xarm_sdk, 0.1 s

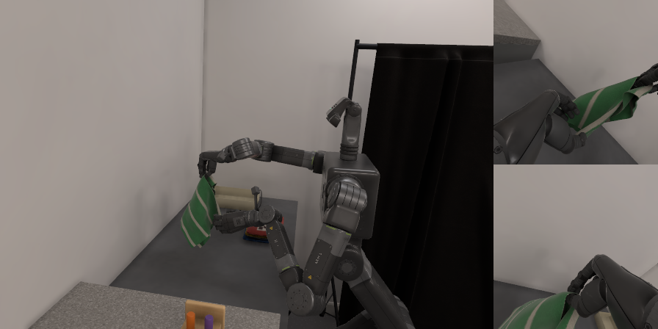R 557 -9 356, 41 -15 -90, 84 -31 43, 0, tips 15 27 123, 20 40 122, 6 41 122, -12 47 122, -28 49 110. L 452 35 213, 55 -79 -26, -77 -60 20, 36, tips 15 -21 124, 21 -72 125, 4 -72 125, -12 -73 122, -28 -75 109. Base. Camera 178 1270 760, 15 -96 -26, -98 -17 6
right.set_servo_cartesian([556.9, -8.9, 356.3, 154.3, -0.2, 69.8])
right.set_gripper_position(0)
right.move_thumb(15.4, 27.3, 123.3)
right.move_index(20.4, 40.2, 121.8)
right.move_middle(5.9, 40.8, 122.1)
right.move_ring(-12.2, 46.5, 121.9)
right.move_little(-27.9, 48.8, 109.5)
left.set_servo_cartesian([451.6, 35.3, 213.4, 141.3, -70.9, -14.8])
left.set_gripper_position(320)
left.move_thumb(14.7, -21.2, 124.1)
left.move_index(20.7, -72.4, 125.5)
left.move_middle(4.2, -72.3, 125.0)
left.move_ring(-12.5, -73.1, 121.8)
left.move_little(-27.5, -75.3, 109.2)
base.move(0.0, 0.0, 0.0)

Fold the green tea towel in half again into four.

right.set_servo_cartesian([556.9, -8.8, 356.5, 154.3, -0.2, 69.8])
right.move_thumb(18.2, 54.6, 112.5)
right.move_index(18.3, 28.4, 115.2)
right.move_middle(4.6, 37.2, 119.5)
right.move_little(-27.8, 48.8, 109.5)
left.set_servo_cartesian([453.8, 28.8, 212.2, 141.9, -70.7, -15.4])
left.set_gripper_position(322)
left.move_thumb(14.6, -21.5, 124.2)
left.move_index(20.7, -72.6, 125.5)
left.move_middle(4.2, -72.2, 124.8)
left.move_ring(-12.5, -73.0, 121.8)
left.move_little(-27.5, -75.5, 109.3)
